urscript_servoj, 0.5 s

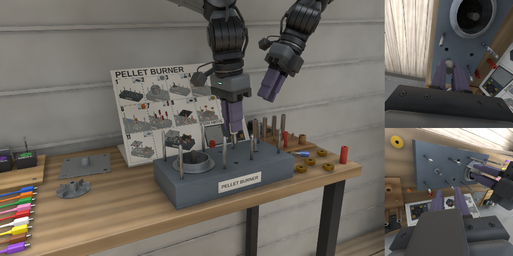R joints 74 67 -119 133 -34 -16 -64, 254 -163 210, 0 48 -87, -38 81 45, 25. L joints 72 1 -117 112 -64 -29 112, 216 -40 157, 1 -11 -99, 100 6 0, 17. Torso joints 664. Base. Camera -367 312 373, 88 -37 -31, -40 -92 -3
servoj([1.2944, 1.1688, -2.0769, 2.3250, -0.5923, -0.2706, -1.1256]) # right
rq_move(188) # right
servoj([1.2603, 0.0188, -2.0446, 1.9628, -1.1222, -0.5137, 1.9471]) # left
rq_move(210) # left
set_torso([0.664])
set_base([0.000, 0.000, 0.0000])

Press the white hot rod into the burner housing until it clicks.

servoj([1.3066, 1.2508, -2.0337, 2.3208, -0.7890, -0.3296, -0.3462]) # right
servoj([1.1871, -0.1053, -2.0966, 1.7791, -1.1759, -0.4799, 1.9632]) # left
rq_move(229) # left
